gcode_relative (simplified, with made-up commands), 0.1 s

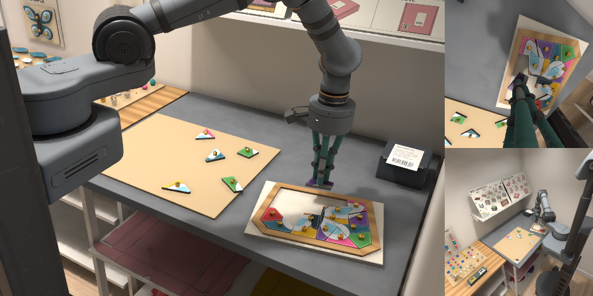R 515 -346 84, -1 0 -100, -29 -96 0, 11. Base. Camera -350 -589 666, 74 45 -50, 52 -85 1

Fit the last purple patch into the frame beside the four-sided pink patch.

G91 G1 X1.6 Y-10.4 Z-6.7 A0.0 B0.0 C4.3 S0.0
